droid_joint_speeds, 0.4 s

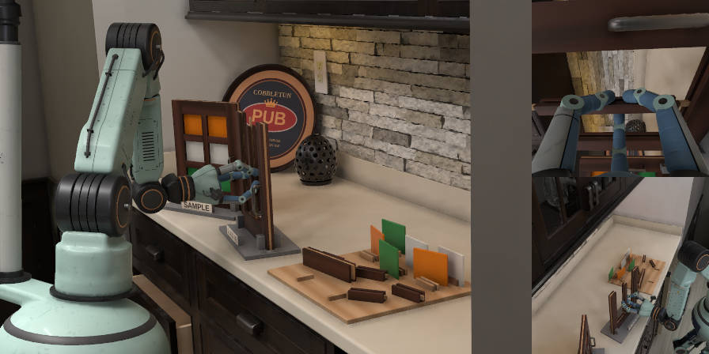R joints -30 30 137 -120 91 25, 476 39 158, 86 -51 2, 29 45 -85, 20, tips 0 -17 145, 14 5 144, -19 9 146. Torso joints 282. Base. Camera -1045 -1320 615, 74 64 -22, 65 -76 -5

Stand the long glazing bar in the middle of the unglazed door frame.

[-0.01, -0.02, 0.00, 0.00, -0.01, -0.02, 0.97, 0.000, 0.000, 0.000, 0.002, 0.000, 0.001, 0.003, 0.003, 0.001, 0.000, 0.000, 0.000, 0.000]
